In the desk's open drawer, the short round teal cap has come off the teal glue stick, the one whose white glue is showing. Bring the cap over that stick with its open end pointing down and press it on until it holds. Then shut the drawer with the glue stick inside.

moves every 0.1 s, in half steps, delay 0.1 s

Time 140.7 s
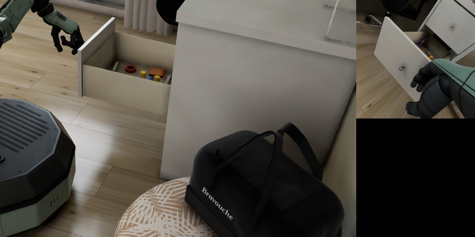C535 R412712649500600500600500501036t519528648i531584650m508583650r487548580e369662560

hold
R504500498
R508500496
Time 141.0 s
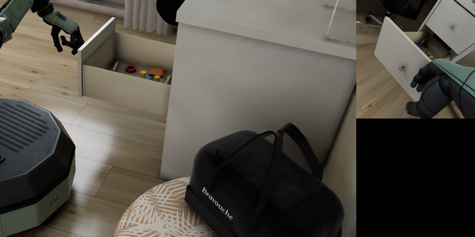C535 R413712649500600500600500501036t519528648i531584650m508583650r487548580e369662560

R514500497
R522500495
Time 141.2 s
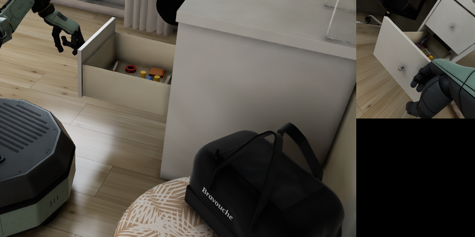C535 R414712649500600500600500501036t519528648i531584650m508583650r487548580e368662560

R534500492
R547498488m500501500
